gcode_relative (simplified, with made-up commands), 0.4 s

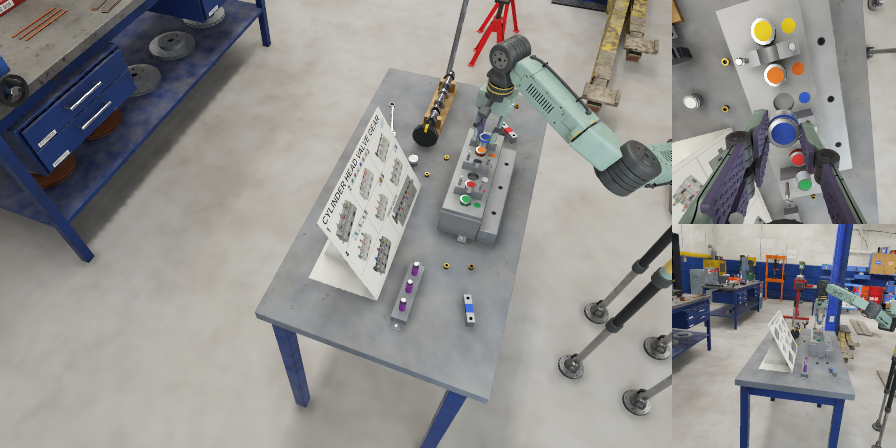R 687 246 211, 0 0 -100, -100 0 0, 29. Base. Camera 407 1252 1107, 38 -47 -80, -80 -60 -3

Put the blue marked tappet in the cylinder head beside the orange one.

G91 G1 X-0.3 Y0.1 Z-23.3 A0.0 B0.0 C0.0 S19.4
